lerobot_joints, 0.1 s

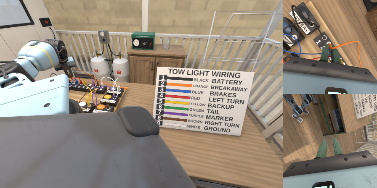R joints 128 82 -87 109 -54 83 67, 422 -347 1113, 10 57 -81, 57 63 52, 21. L joints 118 123 -87 60 -103 81 -148, 9 892 980, 0 27 -96, 100 8 2, 11. Torso joints 436. Base. Head 63 39. Camera 137 77 1358, 35 69 -63, 89 -45 0
{"right_j1.pos": 128.1, "right_j2.pos": 82.1, "right_j3.pos": -86.6, "right_j4.pos": 108.9, "right_j5.pos": -54.5, "right_j6.pos": 83.5, "right_j7.pos": 67.4, "right_grip.pos": 19, "left_j1.pos": 118.1, "left_j2.pos": 122.9, "left_j3.pos": -87.3, "left_j4.pos": 59.7, "left_j5.pos": -102.9, "left_j6.pos": 80.5, "left_j7.pos": -148.3, "left_grip.pos": 10, "t1.pos": 436.0, "forward.pos": 0.0, "left.pos": 0.0, "turn_left.pos": 0.0, "pan.pos": 63.1, "tilt.pos": 39.1}

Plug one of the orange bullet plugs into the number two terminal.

{"right_j1.pos": 128.1, "right_j2.pos": 82.1, "right_j3.pos": -86.6, "right_j4.pos": 108.9, "right_j5.pos": -54.5, "right_j6.pos": 83.5, "right_j7.pos": 67.4, "right_grip.pos": 19, "left_j1.pos": 117.9, "left_j2.pos": 121.5, "left_j3.pos": -87.5, "left_j4.pos": 57.2, "left_j5.pos": -102.2, "left_j6.pos": 81.4, "left_j7.pos": -148.6, "left_grip.pos": 0, "t1.pos": 436.0, "forward.pos": 0.0, "left.pos": 0.0, "turn_left.pos": 0.0, "pan.pos": 63.0, "tilt.pos": 39.0}
